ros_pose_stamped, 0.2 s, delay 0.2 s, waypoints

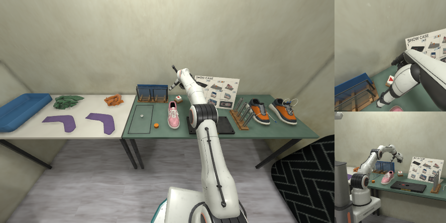R 972 229 213, 33 49 -81, 77 -63 -7, 97, tips 21 -16 175, 22 143 178, 9 62 106, -14 57 94, -30 55 85. Base. Camera 25 171 763, 72 12 -68, 16 -99 0
pose: {position: {x: 0.9721, y: 0.2293, z: 0.2134}, orientation: {x: -0.863, y: -0.399, z: -0.265, w: 0.163}}
gripper: {position: 0.0968}
thumb: {thumb_x: 0.0214, thumb_y: -0.0158, thumb_z: 0.1752}
index: {index_x: 0.0217, index_y: 0.1431, index_z: 0.1779}
middle: {middle_x: 0.0086, middle_y: 0.0616, middle_z: 0.1060}
ring: {ring_x: -0.0139, ring_y: 0.0569, ring_z: 0.0944}
little: {little_x: -0.0305, little_y: 0.0549, little_z: 0.0847}
base: {forward: 0.0000, left: 0.0000, turn_left: 0.000}

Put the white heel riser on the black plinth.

pose: {position: {x: 0.9964, y: 0.2229, z: 0.2202}, orientation: {x: -0.860, y: -0.377, z: -0.309, w: 0.153}}
gripper: {position: 0.0972}
thumb: {thumb_x: 0.0212, thumb_y: -0.0155, thumb_z: 0.1753}
index: {index_x: 0.0215, index_y: 0.1484, index_z: 0.1759}
middle: {middle_x: 0.0086, middle_y: 0.0616, middle_z: 0.1059}
ring: {ring_x: -0.0141, ring_y: 0.0570, ring_z: 0.0950}
little: {little_x: -0.0300, little_y: 0.0551, little_z: 0.0850}
base: {forward: 0.0010, left: -0.0008, turn_left: 0.001}
